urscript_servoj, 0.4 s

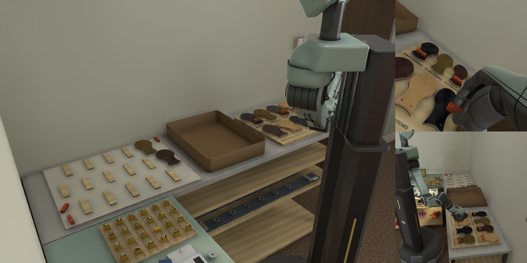R joints 120 48 78 34 -105 -48, -144 -635 162, 0 0 -100, 56 -83 0, 8, tips 20 42 148, 30 69 150, 8 70 149, -13 51 68. Torso joints 564. Base. Camera 402 1116 879, 4 -89 -45, -100 -4 -2
servoj([2.0879, 0.8447, 1.3696, 0.5943, -1.8383, -0.8377])
rq_move(237)
set_thumb([0.020, 0.042, 0.148])
set_index([0.030, 0.069, 0.150])
set_middle([0.008, 0.070, 0.149])
set_ring([-0.013, 0.051, 0.068])
set_torso([0.564])
set_base([0.000, 0.000, 0.0000])

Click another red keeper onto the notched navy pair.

servoj([2.0852, 0.8245, 1.3604, 0.5919, -1.8164, -0.8569])
rq_move(255)
set_thumb([0.022, 0.061, 0.141])
set_index([0.029, 0.060, 0.146])
set_middle([0.007, 0.061, 0.145])
set_ring([-0.013, 0.050, 0.069])
set_base([0.000, 0.000, 0.0010])
